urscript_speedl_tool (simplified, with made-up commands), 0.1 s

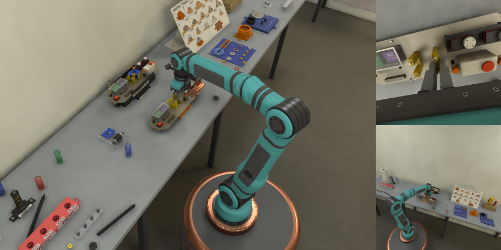R 35 1206 1311, 0 100 0, 50 0 87, 8. Camera 2125, 4 73 68, 100 -6 0

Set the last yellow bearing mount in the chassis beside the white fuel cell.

speedl(in_tool([0.001, 0.000, -0.005, 0.00, 0.00, 0.00]), a=5)
rq_move(203)
